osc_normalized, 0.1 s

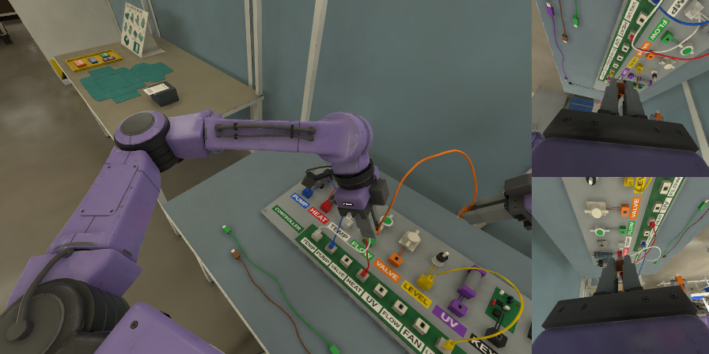R 572 -229 272, 7 49 -87, -99 14 0, 15. L 440 -41 272, -6 -49 -87, 99 -13 0, 15. Base. Camera 122 36 692, 61 30 -73, 45 -89 0

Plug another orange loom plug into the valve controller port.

[0.000, 0.000, 0.000, 0.000, 0.000, 0.000, 1.00, 0.000, -0.003, -0.001, -0.001, 0.000, -0.007, 1.00, 0.000, 0.000, 0.023]
